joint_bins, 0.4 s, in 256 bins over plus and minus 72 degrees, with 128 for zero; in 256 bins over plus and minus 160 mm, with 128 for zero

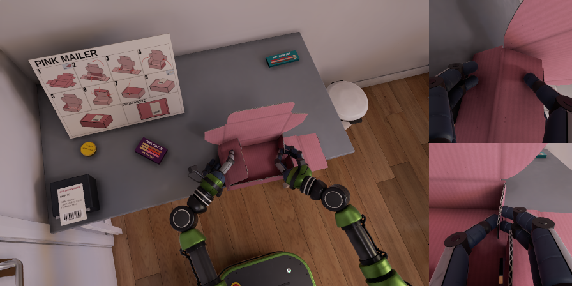R joints -9 -11 104 50 -40 46, 587 -114 808, 91 -4 -41, 0 -99 11, 0, tips 0 -9 145, 12 8 147, -12 4 146. L joints 9 -1 91 99 -65 61, 606 110 841, 70 -55 -46, 3 -62 78, 66, tips 0 43 146, 12 -40 146, -12 -40 146. Torso joints 563. Base. Camera 348 259 1770, 32 -14 -94, -28 -96 5

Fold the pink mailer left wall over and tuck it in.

128 128 128 128 128 128 0 128 128 128 128 128 128 128 128 128 119 132 137 88 126 137 106 128 124 128 128 133 128 128 133 128 128 128 128 128
